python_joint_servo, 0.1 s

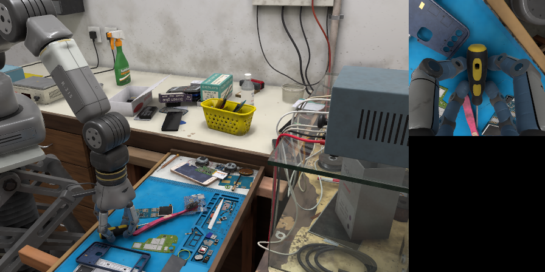R joints 72 63 82 -4 36 -99, 149 -419 663, -5 1 -100, 86 51 -4, 30, tips 0 -23 124, 24 0 124, 0 21 124, -20 0 124. Torso joints 126. Camera -57 -1016 1168, 54 72 -43, 79 -61 -3
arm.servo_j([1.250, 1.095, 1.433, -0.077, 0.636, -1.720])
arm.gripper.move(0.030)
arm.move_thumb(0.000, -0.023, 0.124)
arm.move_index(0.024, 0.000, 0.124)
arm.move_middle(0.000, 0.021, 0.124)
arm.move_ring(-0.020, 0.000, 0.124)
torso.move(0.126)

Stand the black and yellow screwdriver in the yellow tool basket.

arm.servo_j([1.250, 1.099, 1.432, -0.081, 0.637, -1.716])
arm.gripper.move(0.012)
arm.move_thumb(0.000, -0.007, 0.117)
arm.move_index(0.003, 0.000, 0.114)
arm.move_middle(0.000, 0.004, 0.115)
arm.move_ring(-0.003, 0.000, 0.115)
